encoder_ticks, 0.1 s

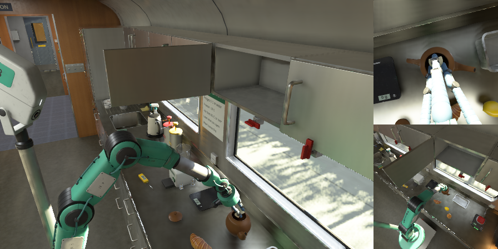R joints 0 17 19 93 1 21 -31, 883 3 1023, 50 1 -86, 44 -86 25, 28. Torso joints 53. Camera 189 -824 2017, 38 83 -41, 91 -42 -1
2048,2240,2265,3104,2061,2287,1692,28,53

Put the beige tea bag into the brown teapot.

2046,2241,2264,3103,2046,2289,1705,51,53
